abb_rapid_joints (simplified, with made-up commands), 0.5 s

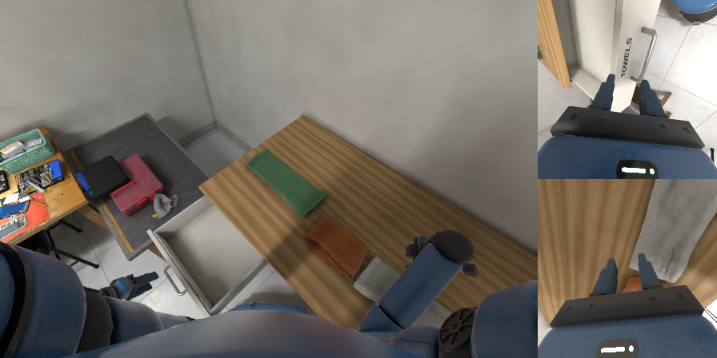R joints 43 -8 125 -1 -106 -116, 320 -446 933, 13 -15 -98, -94 28 -17, 38. L joints 82 -7 95 35 -106 -30, 234 432 812, 50 -38 -77, -57 53 -63, 43. Torso joints 736. Base. Head 3 54. Camera 102 4 1652, 58 3 -81, 5 -100 0
T_ROB_R: MoveAbsJ [43.0,-7.5,125.4,-1.3,-106.3,-116.3], v10, fine, tool0;
T_ROB_R: g_MoveTo 37.7;
T_ROB_L: MoveAbsJ [82.2,-7.5,95.0,35.0,-106.2,-29.5], v10, fine, tool0;
T_ROB_L: g_MoveTo 42.8;
Set_torso [736.4];
Set_base [0.0,0.0,0.0];
Set_head [2.9,54.4];

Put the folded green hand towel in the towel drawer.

T_ROB_L: MoveAbsJ [71.8,-8.8,103.0,28.3,-101.8,-23.7], v100, fine, tool0;
T_ROB_L: g_MoveTo 45.8;
Set_head [2.8,54.4];
